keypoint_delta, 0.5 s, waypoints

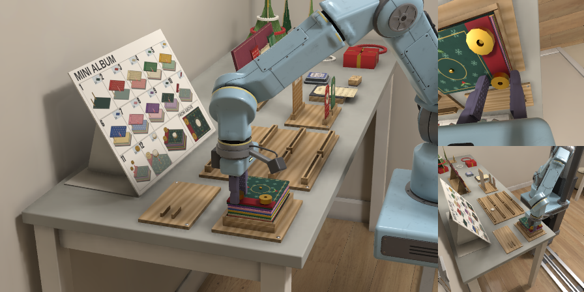R 20 616 1258, 0 100 0, -37 0 -93, 33. Camera 683, -1 38 93, 100 2 0

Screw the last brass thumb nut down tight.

R515499503446501492552501507
